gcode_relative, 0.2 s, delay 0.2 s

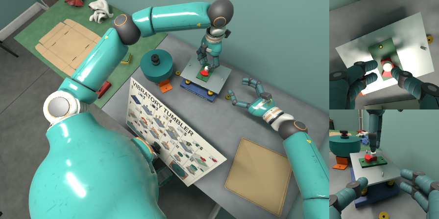R 612 -59 157, 18 95 -25, 98 -14 16, 53, tips 0 -36 145, 12 35 147, -12 34 146. L 602 108 165, 0 0 -100, -13 -99 0, 21, tips 0 20 146, 12 -19 146, -12 -18 146. Base. Camera 239 -116 728, 14 31 -94, 75 -65 -10

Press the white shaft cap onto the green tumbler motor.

T1 G91 G1 X0.0 Y0.0 Z0.0 A0.0 B0.0 C0.0 S53.4
T2 G91 G1 X0.3 Y1.8 Z-4.5 A0.0 B0.0 C0.0 S23.3
